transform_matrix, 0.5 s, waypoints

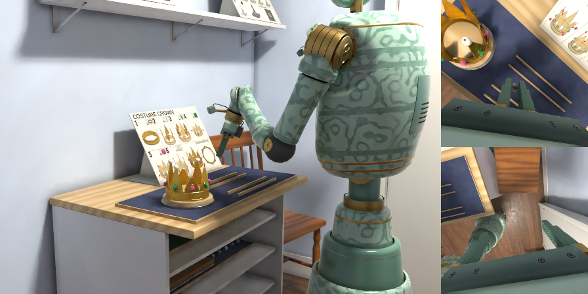R 351 -448 370, 0 0 -100, 0 -100 0, 110. L 468 128 145, 33 15 -93, 45 -89 2, 15. Base. Camera -399 1486 438, 53 -83 -17, -84 -54 0
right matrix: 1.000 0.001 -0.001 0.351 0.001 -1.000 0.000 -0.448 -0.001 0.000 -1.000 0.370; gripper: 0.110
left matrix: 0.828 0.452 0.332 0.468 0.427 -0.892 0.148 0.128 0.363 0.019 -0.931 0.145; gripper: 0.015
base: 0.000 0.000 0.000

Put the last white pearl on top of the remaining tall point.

right matrix: 1.000 0.001 0.000 0.351 0.001 -1.000 -0.001 -0.448 0.000 0.001 -1.000 0.370
left matrix: 0.545 0.805 0.234 0.424 0.736 -0.594 0.325 0.274 0.401 -0.005 -0.916 0.184; gripper: 0.000
